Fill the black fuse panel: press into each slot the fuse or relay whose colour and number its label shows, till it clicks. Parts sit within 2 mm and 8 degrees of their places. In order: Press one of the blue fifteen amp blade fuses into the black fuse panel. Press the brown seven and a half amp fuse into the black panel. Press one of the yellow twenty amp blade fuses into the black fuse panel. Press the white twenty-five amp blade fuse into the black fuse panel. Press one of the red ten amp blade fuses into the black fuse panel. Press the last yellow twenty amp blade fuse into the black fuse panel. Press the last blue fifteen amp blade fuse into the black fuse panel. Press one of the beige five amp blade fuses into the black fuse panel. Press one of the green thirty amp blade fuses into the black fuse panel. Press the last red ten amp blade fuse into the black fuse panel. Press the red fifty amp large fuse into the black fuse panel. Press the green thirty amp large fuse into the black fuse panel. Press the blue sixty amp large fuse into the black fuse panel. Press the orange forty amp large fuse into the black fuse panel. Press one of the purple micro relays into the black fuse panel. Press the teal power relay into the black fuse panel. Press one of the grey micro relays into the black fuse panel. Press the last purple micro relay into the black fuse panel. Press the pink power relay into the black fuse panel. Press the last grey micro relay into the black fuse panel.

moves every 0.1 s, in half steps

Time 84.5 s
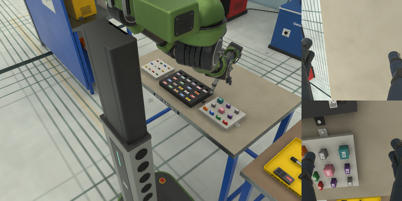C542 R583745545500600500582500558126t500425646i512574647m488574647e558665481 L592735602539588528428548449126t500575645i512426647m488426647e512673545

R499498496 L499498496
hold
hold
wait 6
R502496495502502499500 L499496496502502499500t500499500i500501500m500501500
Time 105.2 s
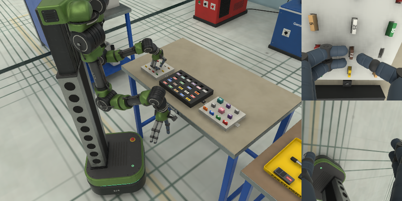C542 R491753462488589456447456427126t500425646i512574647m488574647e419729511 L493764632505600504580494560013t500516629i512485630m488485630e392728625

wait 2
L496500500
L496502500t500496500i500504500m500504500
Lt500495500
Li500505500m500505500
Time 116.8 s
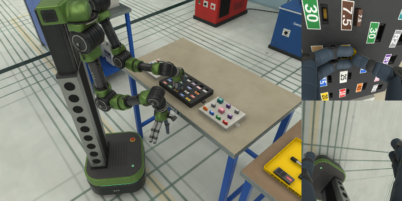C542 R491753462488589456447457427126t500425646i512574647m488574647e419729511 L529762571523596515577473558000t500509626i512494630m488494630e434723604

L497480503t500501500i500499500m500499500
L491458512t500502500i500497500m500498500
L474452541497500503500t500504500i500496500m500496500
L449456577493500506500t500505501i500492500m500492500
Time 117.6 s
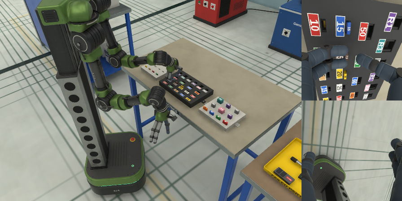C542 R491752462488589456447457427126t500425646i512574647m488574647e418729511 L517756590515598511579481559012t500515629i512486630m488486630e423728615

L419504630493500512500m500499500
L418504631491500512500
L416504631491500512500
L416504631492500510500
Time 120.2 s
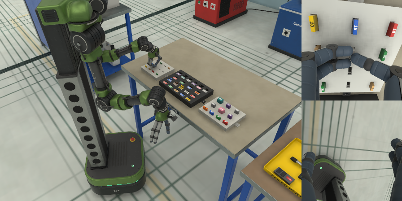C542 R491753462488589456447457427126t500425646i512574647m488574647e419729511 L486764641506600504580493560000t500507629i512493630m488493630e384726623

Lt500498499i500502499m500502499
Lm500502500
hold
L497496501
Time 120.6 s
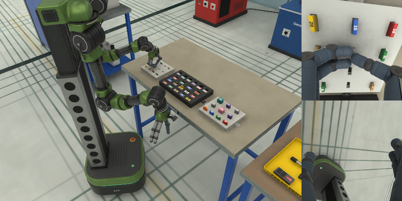C542 R491753462488589456447457427126t500425646i512574647m488574647e419729511 L486764641506600504580493560000t500507628i512493630m488493630e384726623

L497478501
L500456496
L512438479
L528434455
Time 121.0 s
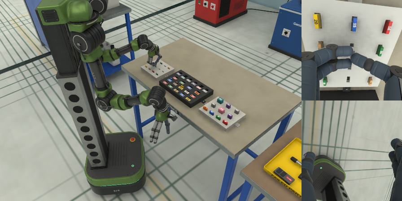C542 R491753462488589456447456427126t500425646i512574647m488574647e419729511 L487759640506600504580493560000t500507629i512493630m488493630e386727623

L549450422503500497500
L566470394505500493500
L575486376508500490500
L580494368509500486500
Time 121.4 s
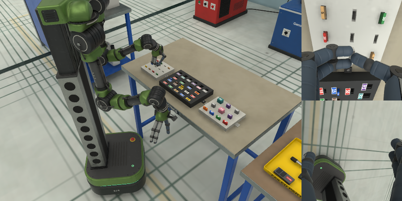C542 R491753462488589456447456427126t500425646i512574647m488574647e419729511 L495753627508599507580489559000t500507629i512493630m488493630e397729626

L581496366509500486500
L581498366508500484500
L581498366508500486500
L581498366508500486500
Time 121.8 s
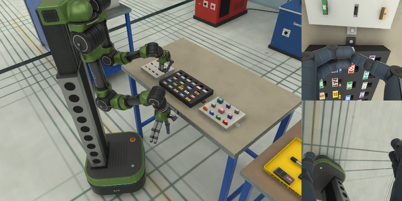C542 R491753462488589456447456427126t500425646i512574647m488574647e419729511 L508753606516598512578480559000t500507629i512493630m488493630e411729622

L583498367509500486500
L583498367509500486500
L583498367
L583498367
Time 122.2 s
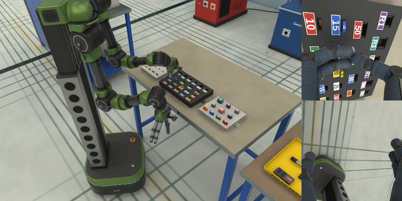C542 R491753462488589456447456427126t500425646i512574647m488574647e418729511 L522753585522596518577472558000t500507629i512493630m488493630e426727612

L582498369
L578500373
L562512397
L544526429
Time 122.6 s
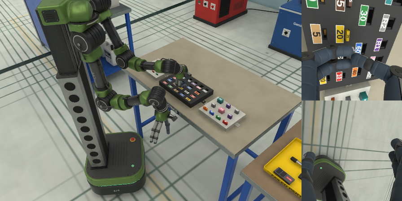C542 R491753462488589456447457427126t500425646i512574647m488574647e418729511 L534754565523596518577471557000t500507629i512493630m488493630e441719598

L523526462
hold
hold
hold
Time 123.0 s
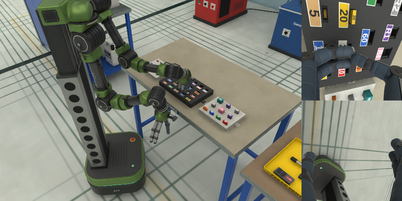C542 R491753462488589456447457427126t500425646i512574647m488574647e418729511 L537757560523596518577471557000t500507629i512493630m488493630e444717595

hold
hold
L497498501497500501500
L497500501495500502500
L497506501m500502498
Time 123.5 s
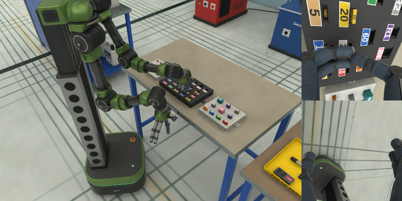C542 R491753462488589456447457427126t500425646i512574647m488574647e418729511 L537757560522596517577472558000t500507629i512493630m488493630e444717595

L497514501497500503500
L497524503
L496530505
L495536507
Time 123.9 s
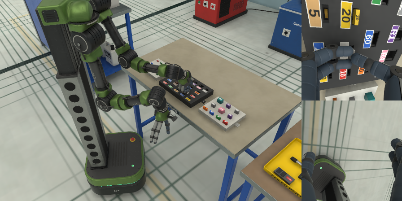C542 R491753462488589456447457427126t500425646i512574647m488574647e418729511 L537760560521596516577474558000t500507629i512494630m488494629e444717595

L493544508
L492550505
L490552505m500501501
L491548501
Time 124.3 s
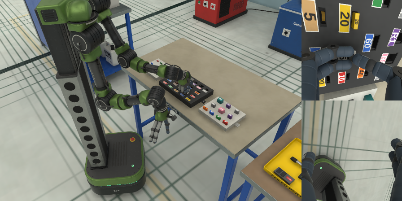C542 R491752462488589456447457427126t500425646i512574647m488574647e419729511 L537762561523596515576473558000t500510627i512495629m488494628e443717596

hold
hold
hold
L494532500
L496522500
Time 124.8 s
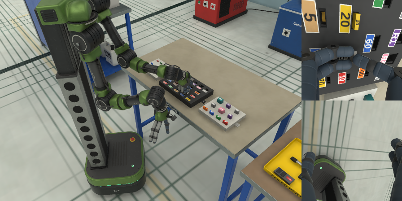C542 R491752462488589456447457427126t500425646i512574647m488574647e419729511 L537762561523596515576472558000t500510626i512495629m488494628e443717596

L498510499
L498500499
L500496496
L499494491
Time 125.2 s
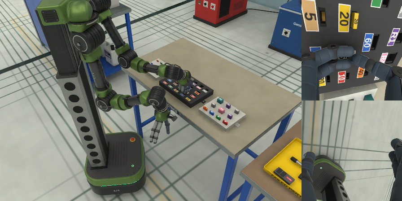C542 R491753462488589456447457427126t500425646i512574647m488574647e419729511 L537761561522596515577474558000t500509628i512495629m488493630e444717596

L498494489
L497496490
L497498492
L497500497
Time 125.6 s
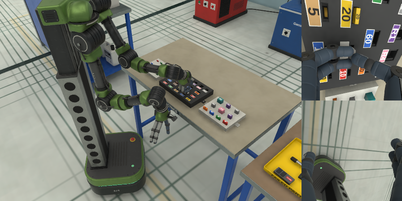C542 R491753462488589456447457427126t500425646i512574647m488574647e418729511 L537760560521596515577474558000t500508629i512494630m488494630e444717595

hold
hold
L497502501509500499500
L499502504518500498500
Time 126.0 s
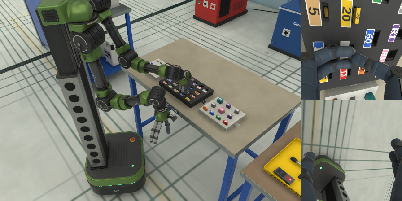C542 R491753462488589456447457427126t500425646i512574647m488574647e418729511 L537760560521596517577472557000t500508629i512494630m488494630e444716594

L499502504518500498500
L497504503
L497510503
L494518504
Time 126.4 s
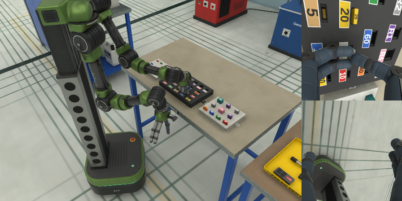C542 R491753462488589456447457427126t500425646i512574647m488574647e418729511 L537760560522595524577468556000t500508629i512494630m488494630e445715593

L493532506
L492544505
L492550505
L490554503
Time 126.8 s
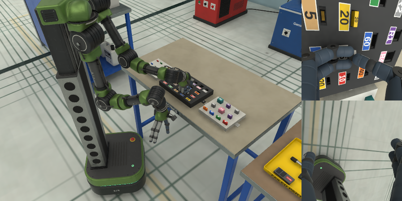C542 R491752462488589456447457427126t500425646i512574647m488574647e419729511 L537762561524594523576467556000t500510628i512495630m488494629e445716593

L490552503
hold
hold
hold
L495536502
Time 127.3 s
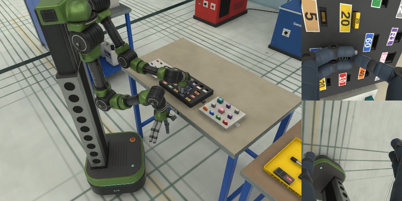C542 R491752462488589456447457427126t500425646i512574647m488574647e419729511 L537762561524594522576467556000t500511627i512495629m488495628e444716593

L496524500
L497512501
L498502499
L499498497
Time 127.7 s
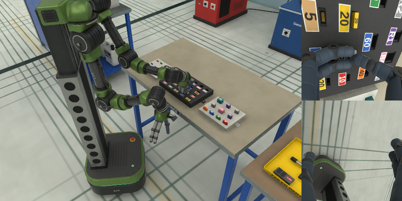C542 R491753462488589456447457427126t500425646i512574647m488574647e419729511 L537762561523595523576468556000t500510628i512495629m488494629e444716593

L498498493
L499496491
L497494490
L498494493
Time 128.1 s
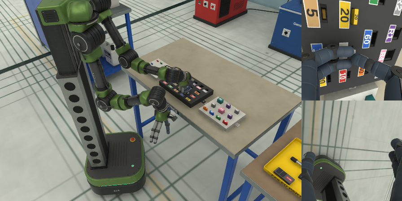C542 R491752462488589456447457427126t500425646i512574647m488574647e419729511 L537760560522595524577468556000t500508629i512494630m488494630e445716593

L499492497
L497490501
L496488505
hold
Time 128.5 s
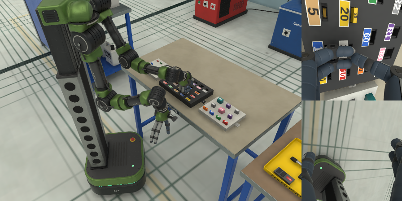C542 R491753462488589456447457427126t500425646i512574647m488574647e418729511 L537759560522595524577468555000t500508629i512494630m488494630e445715592

L496494505
hold
hold
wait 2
L499498502504502500500
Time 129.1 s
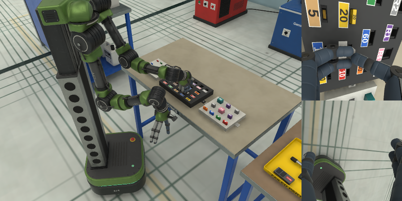C542 R491753462488589456447457427126t500425646i512574647m488574647e418729511 L537759560522595524577468556000t500508629i512494630m488494630e445715593

L500498504507504498500
L500500504
L500502504
L499504502
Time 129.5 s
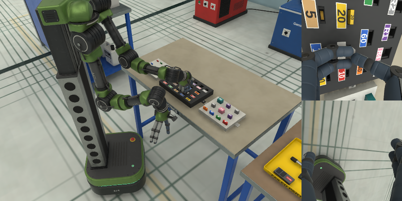C542 R491753462488589456447457427126t500425646i512574647m488574647e418729511 L538759561523594526578466553000t500508629i512494630m488494630e445715592

L499508502
L499508502
L497508501
L497506501
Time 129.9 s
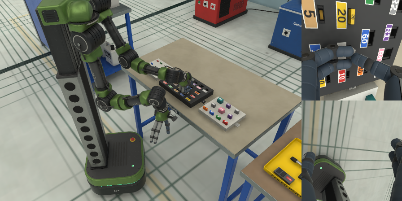C542 R491753462488589456447457427126t500425646i512574647m488574647e418729511 L538760561523594526578466553000t500508629i512494630m488494630e445715592

hold
hold
hold
L497500503
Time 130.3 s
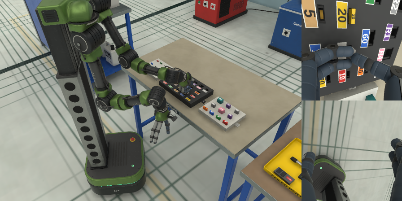C542 R491753462488589456447457427126t500425646i512574647m488574647e418729511 L538760560523594526578466553000t500508629i512494630m488494630e445715592

L497496503
hold
L495496502
L495500502
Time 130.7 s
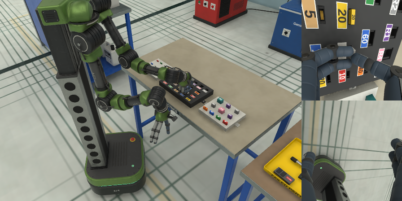C542 R491753462488589456447457427126t500425646i512574647m488574647e418729511 L538760561523594526578466553000t500508629i512494630m488494630e445715592

L497502503
L497504503
L497506501
hold
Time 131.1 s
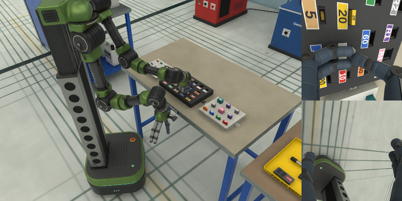C542 R491753462488589456447457427126t500425646i512574647m488574647e418729511 L537760561523594526578466553000t500508629i512494630m488494630e445716592

hold
hold
L497508503
L497514503
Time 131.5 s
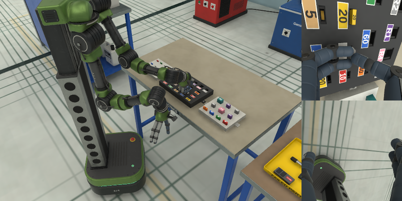C542 R491753462488589456447457427126t500425646i512574647m488574647e418729511 L537760560523594526578466553000t500508629i512494630m488494630e445715592

L494520504
L493524506500500500500
L493524506
hold
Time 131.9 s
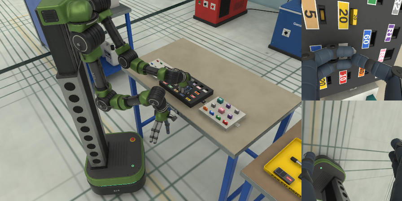C542 R491753462488589456447457427126t500425646i512574647m488574647e418729511 L537761560524593526577465553000t500508628i512494630m488494630e445716592

hold
hold
L493530506
L491538507
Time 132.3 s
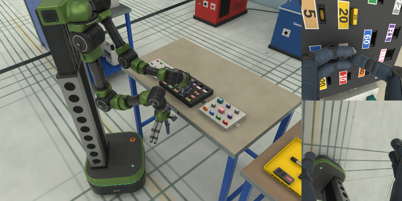C542 R491753462488589456447457427126t500425646i512574647m488574647e419729511 L538761560525593526577465553000t500508627i512494630m488494630e445716592

L488542508
L488548510
hold
hold
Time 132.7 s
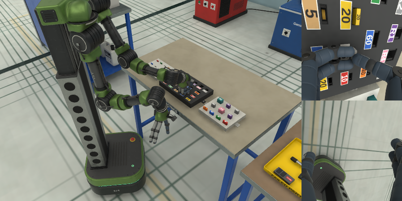C542 R491752462488589456447457427126t500425646i512574647m488574647e419729511 L537762560525594525577465554000t500510628i512496629m488496628e444716592

hold
hold
L491550512
L491556514
hold
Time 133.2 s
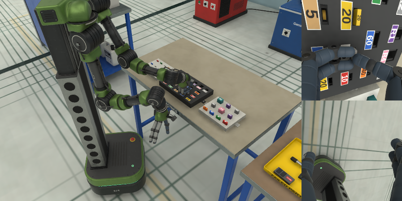C542 R491752462488589456447457427126t500425646i512574647m488574647e419729511 L537762560525594524577466554000t500510628i512496629m488497627e444716593

hold
hold
L495530509t500496500i500499501
L497504503t500499500i500499500m500499500
L497480503t500501500m500498500
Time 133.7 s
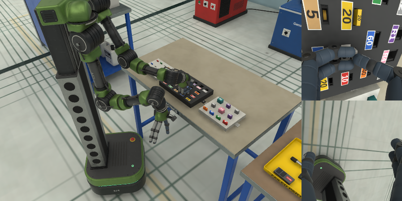C542 R491753462488589456447457427126t500425646i512574647m488574647e419729511 L537762560524594525577466554000t500511627i512496628m488497627e444716593

L489458511t500502500i500497500m500497500
L465450540499500504500t500504500i500496500m500495501
L434456571492500505500t500504501i500492501m500492502
L410476601486498510500i500492502m500492503
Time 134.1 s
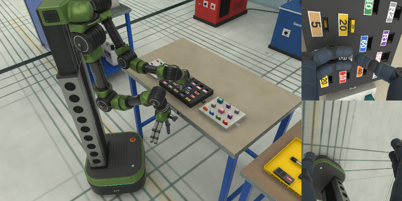C542 R492753462488589456447457427126t500425646i512574647m488574647e419729511 L533757564522594525578468554004t500514628i512492628m488492628e441719596

L401492614485498511500m500493503
L399500620484498513500t500501501i500496501
L397502619484498515500t500501501
L397504619484498515500
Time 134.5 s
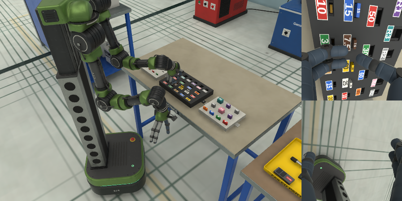C542 R491752462488589456447457427126t500425646i512574647m488574647e418729511 L518756582515597516579478557012t500515629i512486630m488486630e427726611

L395502619482498514500
L395504619482498513500
L394504620484498513500
L395504619
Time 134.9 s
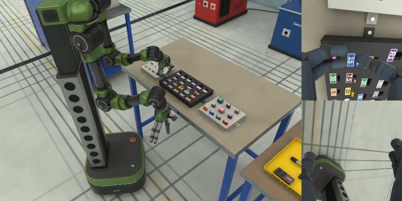C542 R491752462488589456447457427126t500425646i512574647m488574647e419729511 L502757600508599507580490559013t500516629i512485630m488486630e410729623

L395504619
L397510613
L405518605500500500500
L428532577
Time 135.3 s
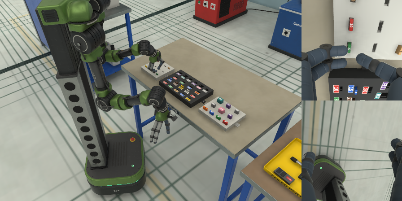C542 R491752462488589456447457427126t500425646i512574647m488574647e419729511 L487758618506600504580493560013t500516629i512485630m488486630e390728629

L456544548500500500500
L479538522
hold
hold
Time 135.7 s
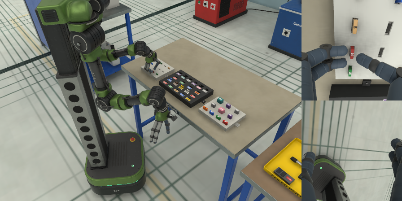C542 R491752462488589456447457427126t500425646i512574647m488574647e419729511 L482763624505600504580493560013t500516629i512485630m488486630e382726630

hold
hold
hold
L498502499
Lt500496500i500504500m500504500
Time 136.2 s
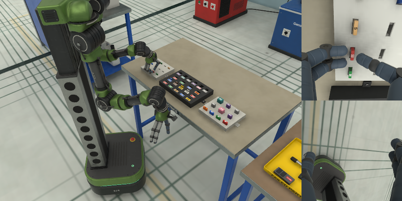C542 R491752462488589456447457427126t500425646i512574647m488574647e419729511 L481764624505600504580493560013t500516629i512485630m488486630e382725630

L500502500t500495500m500505500
Li500505500m500505500
Lt500495500i500505500m500505500
Lt500495500i500505500m500505500
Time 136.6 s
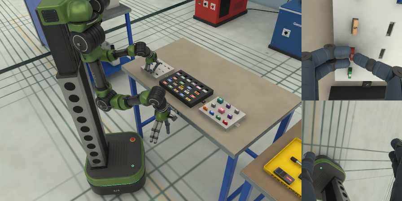C542 R491753462488589456447457427126t500425646i512574647m488574647e419729511 L482764624505600504580493560001t500510629i512491630m488492631e382726630

Lt500495500i500505500m500505500
Lt500500499i500499500m500500499
Lt500499499i500501499m500501499
hold
Lt500498499i500502499m500502499
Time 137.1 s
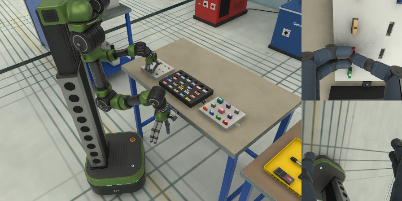C542 R491753462488589456447457427126t500425646i512574647m488574647e419729511 L482764624506600504580493560000t500507628i512493630m488493630e382726630

L497496501
L497480501
L499460497
L510440485
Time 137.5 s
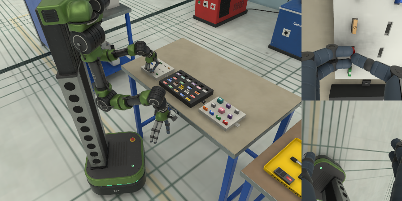C542 R491753462488589456447457427126t500425646i512574647m488574647e419729511 L482762624506600504580493560000t500507629i512493630m488493630e382726630

L525434469
L550448442503500497500
L570468417505500491500
L583486399509500488500
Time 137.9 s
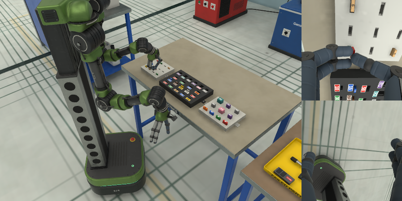C542 R491752462488589456447457427126t500425646i512574647m488574647e419729511 L488754617507600505580491560000t500507629i512493630m488493630e393728629

L591494391509500486500
L592496387509500486500
L592496387509500486500
L592498387509500486500
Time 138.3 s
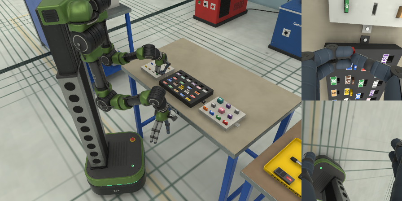C542 R491753462488589456447456427126t500425646i512574647m488574647e419729511 L501753602513599510579483559000t500507629i512493630m488493630e409729623

L592498387509500486500
L592498387509500486500
L592498387508500486500
L594498388
